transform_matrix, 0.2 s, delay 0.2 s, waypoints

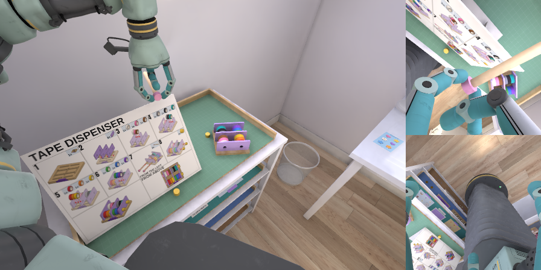R 333 -332 485, 0 0 -100, -99 11 0, 142, tips 0 -82 147, 71 41 147, -71 41 147. L 464 310 342, 1 1 -100, 72 70 1, 26, tips 0 -29 102, 16 -7 147, -16 -6 147. Base. Head 22 46. Camera 100 30 634, 65 26 -72, 37 -93 0
right matrix: -0.106 -0.994 -0.005 0.333 -0.994 0.106 0.001 -0.332 0.000 0.005 -1.000 0.485; gripper: 0.142; thumb: 0.000 -0.082 0.147; index: 0.071 0.041 0.147; middle: -0.071 0.041 0.147
left matrix: -0.696 0.718 0.009 0.464 0.718 0.696 0.009 0.310 0.000 0.013 -1.000 0.342; gripper: 0.026; thumb: 0.000 -0.029 0.102; index: 0.016 -0.007 0.147; middle: -0.016 -0.006 0.147
base: 0.000 0.000 0.000
head: 0.379 0.795

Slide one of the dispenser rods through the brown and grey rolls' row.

right matrix: -0.111 -0.994 -0.012 0.333 -0.994 0.111 0.003 -0.332 -0.002 0.012 -1.000 0.486
left matrix: -0.688 0.726 0.010 0.469 0.726 0.688 0.003 0.201 -0.005 0.009 -1.000 0.342; gripper: 0.012; index: -0.005 -0.005 0.138; middle: 0.004 -0.004 0.138
